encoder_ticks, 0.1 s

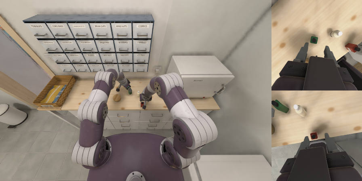R joints -18 15 53 87 -43 10 60, 468 -81 117, 33 -1 -94, -1 -100 1, 55. L joints -7 51 21 64 25 32 -63, 605 73 112, 21 -26 -94, -76 -65 0, 57. Torso joints 805. Base. Head 0 52. Camera 20 0 825, 62 0 -78, 0 -100 0
1839,2222,2648,3034,1558,2157,2735,55,1970,2630,2285,2774,2335,2415,1331,57,805,0,0,2048,2049,2634

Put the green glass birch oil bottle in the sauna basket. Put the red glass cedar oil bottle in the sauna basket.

1827,2224,2733,2948,1513,2157,2791,55,1969,2699,2266,2713,2332,2425,1327,56,805,0,0,2048,2048,2634
